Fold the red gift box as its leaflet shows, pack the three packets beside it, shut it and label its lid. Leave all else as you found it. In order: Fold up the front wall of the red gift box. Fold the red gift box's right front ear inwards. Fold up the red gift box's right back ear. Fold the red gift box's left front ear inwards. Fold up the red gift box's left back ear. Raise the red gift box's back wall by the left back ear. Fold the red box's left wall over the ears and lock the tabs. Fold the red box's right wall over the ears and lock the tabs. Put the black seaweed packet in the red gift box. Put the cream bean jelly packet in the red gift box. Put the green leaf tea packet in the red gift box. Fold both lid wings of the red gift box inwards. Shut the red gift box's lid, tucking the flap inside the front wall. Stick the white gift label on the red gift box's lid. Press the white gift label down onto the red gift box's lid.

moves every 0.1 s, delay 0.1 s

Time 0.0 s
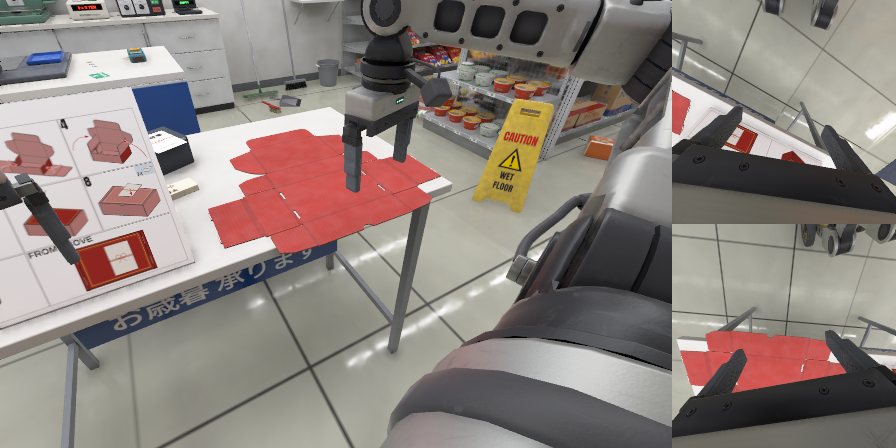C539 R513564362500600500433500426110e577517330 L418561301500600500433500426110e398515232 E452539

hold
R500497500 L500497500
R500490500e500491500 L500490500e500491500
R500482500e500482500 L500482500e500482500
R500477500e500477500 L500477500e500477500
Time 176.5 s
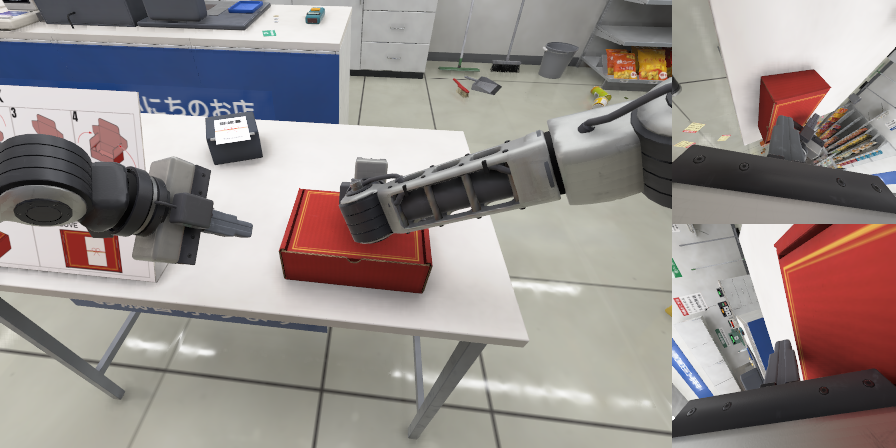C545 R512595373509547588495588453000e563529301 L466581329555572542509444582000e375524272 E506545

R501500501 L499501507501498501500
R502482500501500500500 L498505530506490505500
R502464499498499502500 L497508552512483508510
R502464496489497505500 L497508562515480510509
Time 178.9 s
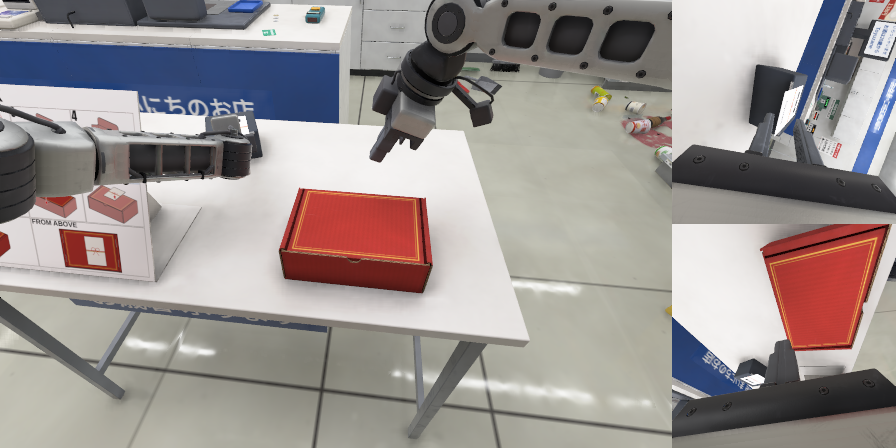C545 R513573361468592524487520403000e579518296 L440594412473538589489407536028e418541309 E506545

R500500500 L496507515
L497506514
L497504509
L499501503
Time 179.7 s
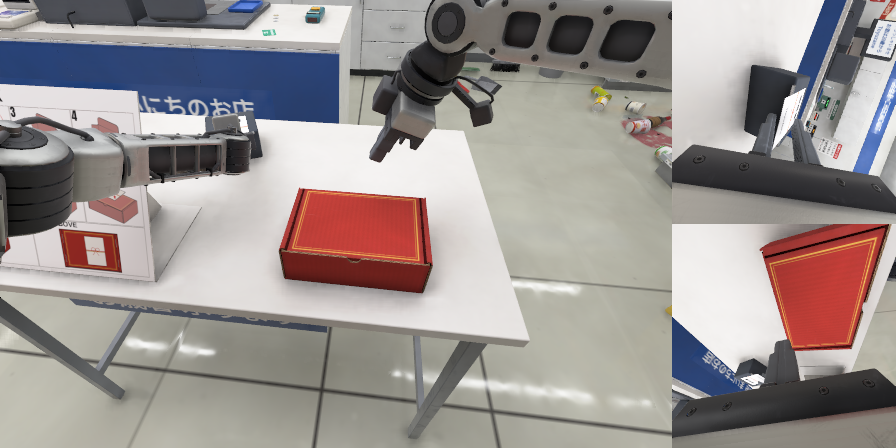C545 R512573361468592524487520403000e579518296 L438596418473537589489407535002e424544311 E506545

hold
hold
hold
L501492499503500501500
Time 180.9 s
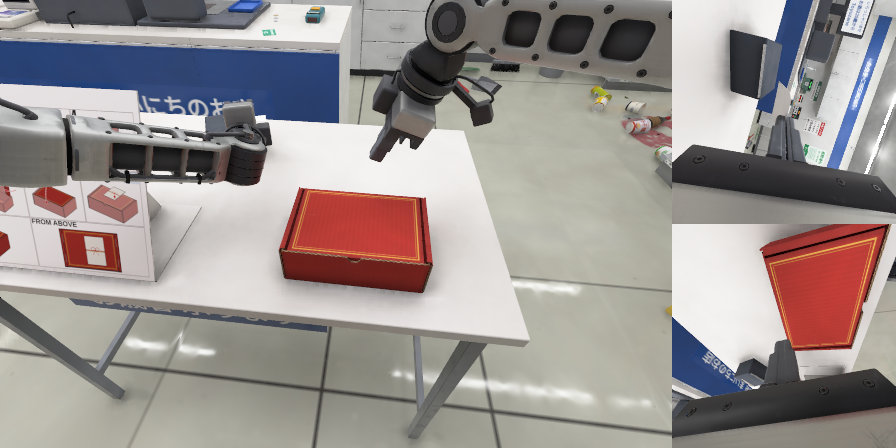C545 R512573361468592523487520403000e579518296 L454578400481522596495402521000e413535308 E506545

L541488458501507501500
L540491457501507501500
L541494457501507500500
L541498457500507500500e516500506
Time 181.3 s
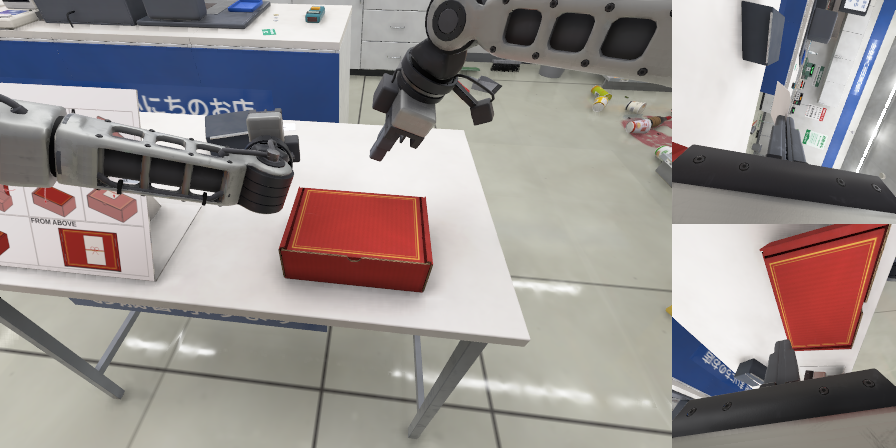C545 R513572361468592523487520403000e579518296 L473572379492520598498402519000e414532309 E506545

L541502457500507500500
L541505456501507500500
L541508456501506500500
L541508457501506500500e533512507
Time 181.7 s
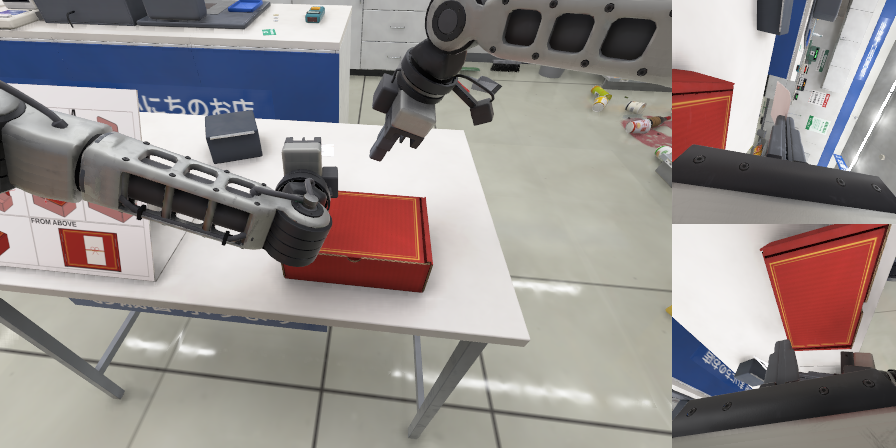C545 R513572361468592524487520403000e579518295 L491574361502519598500402519000e424535312 E506545

L541508457501507500500e534510506
L540508456501507500500e536512504
L537508459501506500500
L524505474500504500500
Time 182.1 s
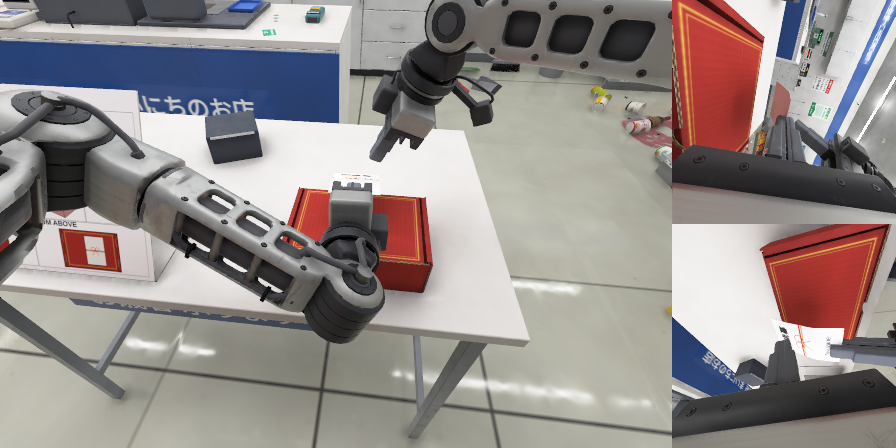C545 R512573361468592524487520403000e579518295 L508577342511517598502402517000e439541313 E506545

hold
L500500500
hold
hold
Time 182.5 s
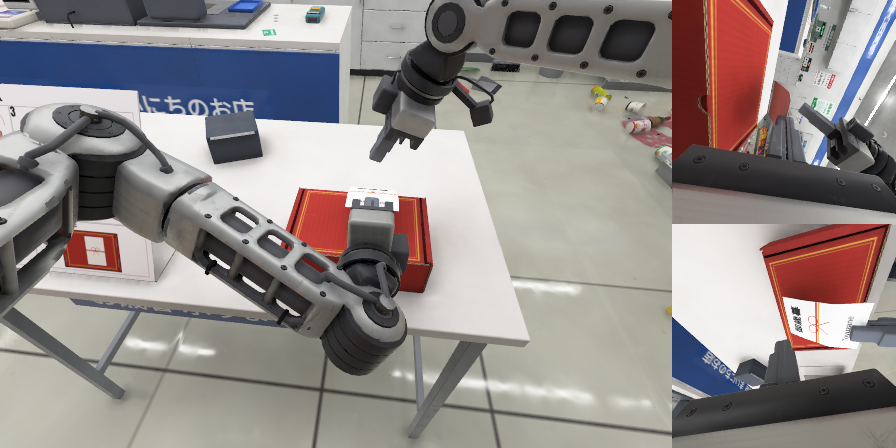C545 R512573361468592524487520403000e579518295 L510578340513518598502402518000e441542313 E506545

hold
hold
L500499500
hold
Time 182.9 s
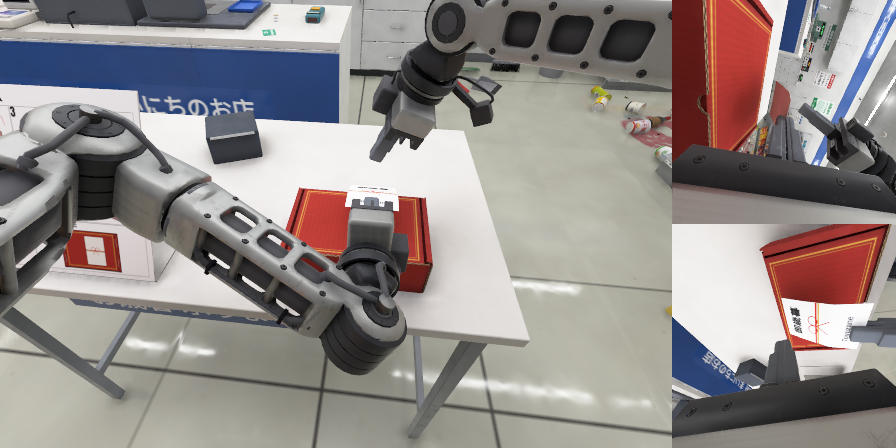C545 R512573361468592524487520403000e579518295 L510578340513518598502402518000e441542313 E506545

hold
hold
R500512500 L500514499499500500500
R500524500 L500527497498500501500
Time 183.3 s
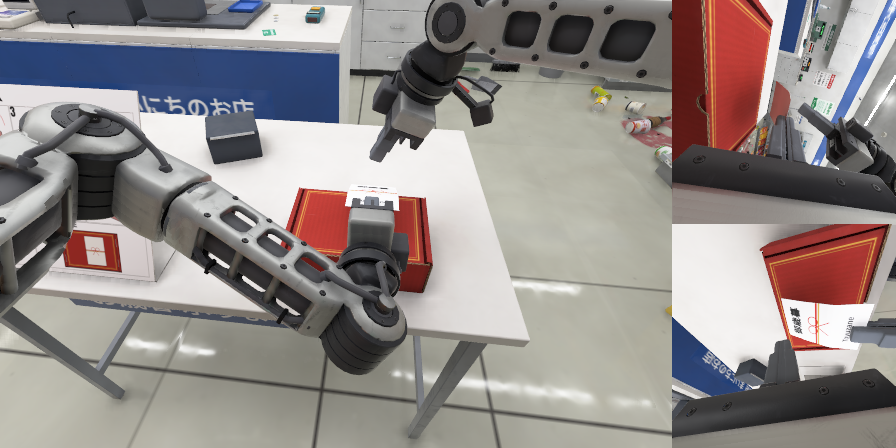C545 R512574361468592524487521403000e579519296 L510580340513518598502402518000e441543313 E506545

R501531499e500511502 L500530496495500501500
R501527499 L500525496492500501500
R500516499 L499522495489500501500
L499518496488500501500e495501500
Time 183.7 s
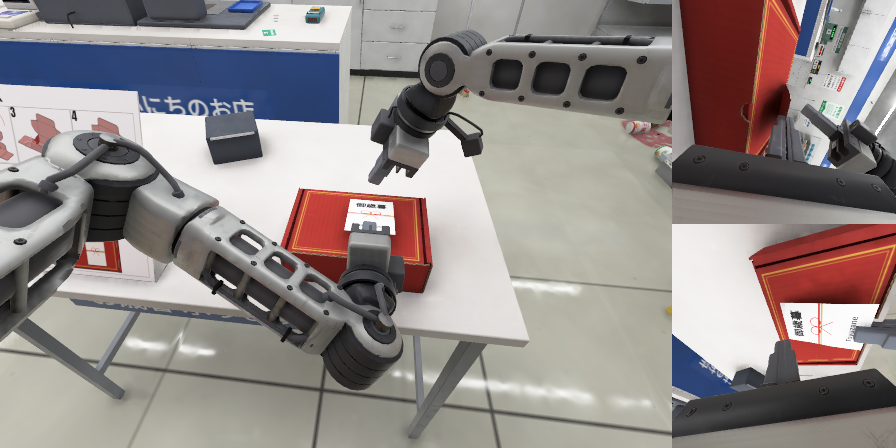C545 R513585361468592523487520403000e579523296 L509591338512529595504404528000e441549312 E506545

R500500501 L500510497492500501500
L500503499
L500501499499500500500
hold
